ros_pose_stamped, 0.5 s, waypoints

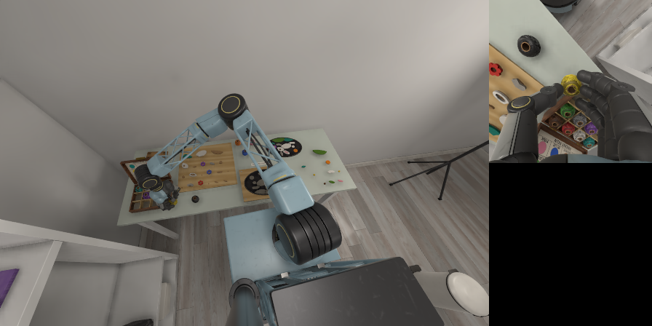R 415 531 92, -1 0 -100, -64 77 0, 29, tips 0 -25 176, 30 20 177, 0 28 179, -30 21 178. Base. Head -12 57. Camera 9 189 988, 53 -11 -84, -20 -98 0
pose: {position: {x: 0.4150, y: 0.5309, z: 0.0922}, orientation: {x: 0.338, y: -0.941, z: -0.001, w: 0.002}}
gripper: {position: 0.0293}
thumb: {thumb_x: 0.0000, thumb_y: -0.0249, thumb_z: 0.1758}
index: {index_x: 0.0303, index_y: 0.0197, index_z: 0.1772}
middle: {middle_x: 0.0000, middle_y: 0.0278, middle_z: 0.1790}
ring: {ring_x: -0.0303, ring_y: 0.0207, ring_z: 0.1776}
base: {forward: 0.0000, left: 0.0000, turn_left: 0.000}
head: {pan: -0.204, tilt: 0.998}

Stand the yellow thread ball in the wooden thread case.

pose: {position: {x: 0.4775, y: 0.6906, z: 0.1199}, orientation: {x: 0.338, y: -0.941, z: -0.001, w: 0.002}}
gripper: {position: 0.0148}
thumb: {thumb_x: 0.0000, thumb_y: -0.0204, thumb_z: 0.1745}
index: {index_x: 0.0303, index_y: 0.0198, index_z: 0.1772}
middle: {middle_x: 0.0000, middle_y: 0.0215, middle_z: 0.1776}
ring: {ring_x: -0.0303, ring_y: 0.0210, ring_z: 0.1775}
